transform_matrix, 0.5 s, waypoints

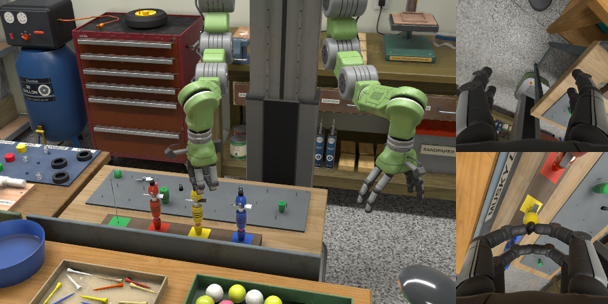R 603 -108 168, -1 0 -100, -84 -55 1, 6, tips 18 -12 130, 18 10 130, -18 5 129, -18 -5 129. L 538 366 162, 0 0 -100, 53 -85 -1, 126, tips 18 74 147, 18 -74 147, -18 -74 147, -18 74 147. Base. Camera 1589 222 871, -84 -22 -50, -24 97 -2
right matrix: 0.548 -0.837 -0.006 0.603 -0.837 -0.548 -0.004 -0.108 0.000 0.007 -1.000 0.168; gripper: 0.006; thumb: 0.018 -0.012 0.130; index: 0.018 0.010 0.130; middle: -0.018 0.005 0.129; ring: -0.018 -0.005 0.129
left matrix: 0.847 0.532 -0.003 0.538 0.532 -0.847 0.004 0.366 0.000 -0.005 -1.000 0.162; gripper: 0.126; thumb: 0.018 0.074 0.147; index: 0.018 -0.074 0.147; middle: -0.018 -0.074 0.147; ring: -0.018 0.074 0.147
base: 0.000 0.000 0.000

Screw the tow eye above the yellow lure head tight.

right matrix: -0.581 -0.814 -0.001 0.625 -0.814 0.581 0.001 -0.110 0.000 0.001 -1.000 0.169; gripper: 0.000; thumb: 0.018 0.002 0.121; index: 0.018 -0.012 0.115; middle: -0.018 -0.014 0.115; ring: -0.018 0.014 0.115
left matrix: 0.847 0.532 -0.003 0.538 0.532 -0.847 0.004 0.366 -0.001 -0.005 -1.000 0.162
base: 0.000 0.000 -0.001
